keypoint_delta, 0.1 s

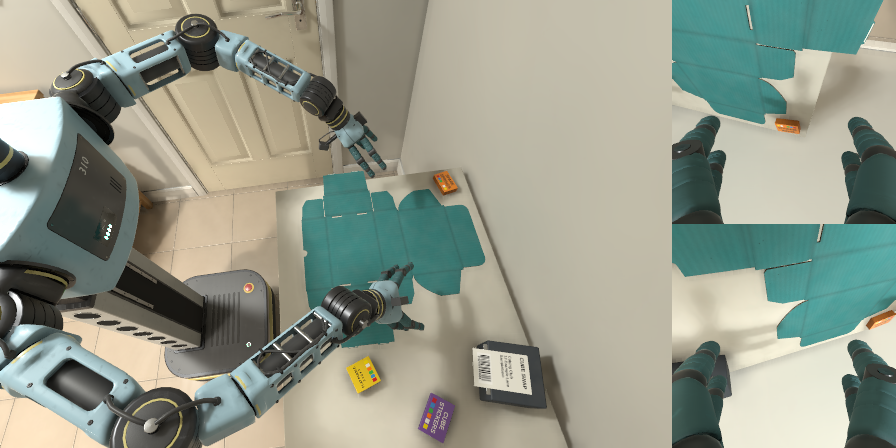R 118 734 209, 60 74 31, -11 -31 94, 112, tips 19 -66 131, 19 66 131, -19 66 131, -19 -66 131. L 60 705 595, 60 79 -15, -11 26 96, 112, tips 19 66 131, 19 -66 131, -19 -66 131, -19 66 131. Base. Camera 1659, -5 88 48, 100 6 0

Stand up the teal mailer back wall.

R495506494485506489487519493t500500500i500500500m500500500r500500500 L500500500i500500500m500500500r500500500 B500500500
